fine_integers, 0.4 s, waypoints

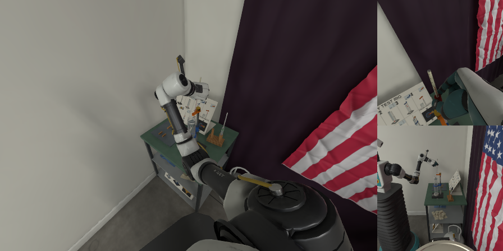R 536 -421 490, 66 -38 -65, -50 -87 0, 1, tips 18 35 123, 16 59 125, 6 45 63, -10 43 56, -22 41 51. Base. Head -33 42. Camera 62 -49 799, 62 -41 -67, -55 -84 0
53598,-42095,49007,25795,-6819,11957,130,1759,3530,12339,1588,5857,12486,636,4463,6322,-1033,4298,5621,-2182,4150,5118,0,0,0,-5818,7327

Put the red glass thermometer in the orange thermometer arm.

55205,-40671,48140,25974,-6504,12017,0,1959,6430,11039,2195,2841,10942,631,4462,6310,-1069,4254,5568,-2106,4062,5190,-7,14,2,-5812,7327
